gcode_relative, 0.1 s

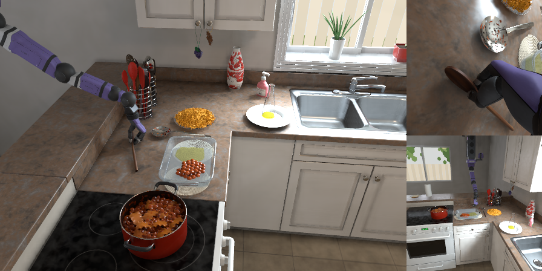R -49 -591 16, -34 42 -84, 29 -80 -52, 1, tips 14 38 122, 19 54 121, 4 53 121, -12 52 119, -27 54 107. Base. Camera -1495 -1070 1032, 83 6 -55, 7 -100 0

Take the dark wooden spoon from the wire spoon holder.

G91 G1 X0.0 Y0.0 Z0.0 A0.0 B0.0 C0.0 S0.0
M100 (thumb) -0.1 1.7 -0.6
M100 (index) 0.3 -1.8 -0.5
M100 (middle) -0.1 -1.8 0.0
